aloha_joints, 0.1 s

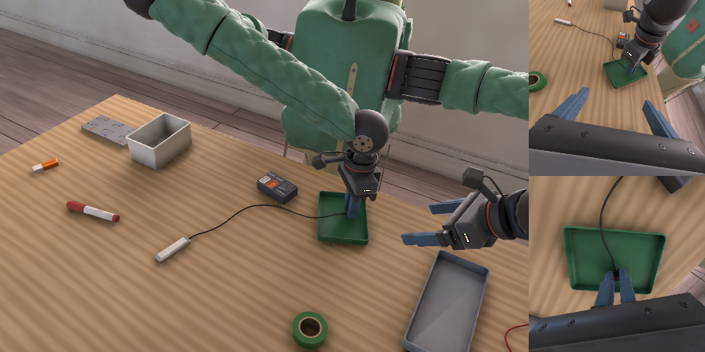R joints 126 10 -113 117 -63 62 -28, 534 153 878, 0 0 -100, -85 -53 0, 11. L joints 117 68 -110 109 149 -78 103, 642 294 991, -29 -71 -64, -93 37 0, 96. Torso joints 457. Camera 1246 217 1541, -72 -28 -64, -37 93 1
[2.050, 1.182, -1.912, 1.906, 2.606, -1.358, 1.806, 0.87, 2.190, 0.176, -1.972, 2.048, -1.108, 1.087, -0.493, 0.10, 0.457]

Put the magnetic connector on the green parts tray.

[2.050, 1.183, -1.913, 1.907, 2.606, -1.357, 1.806, 0.87, 2.184, 0.173, -1.981, 2.053, -1.121, 1.075, -0.486, 0.00, 0.457]
